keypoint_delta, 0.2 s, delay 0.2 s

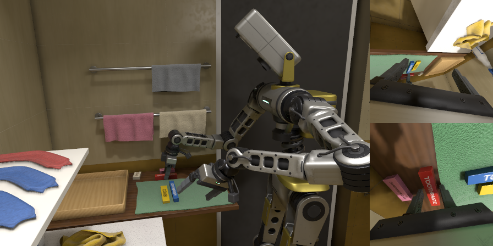R -111 548 1229, -27 96 10, 12 14 -98, 41. L 21 417 783, -61 70 37, -78 -46 -42, 110. Base. Camera 571, -1 23 97, 100 3 0

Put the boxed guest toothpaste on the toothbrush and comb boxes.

R500500500501501487498498513 B500500500
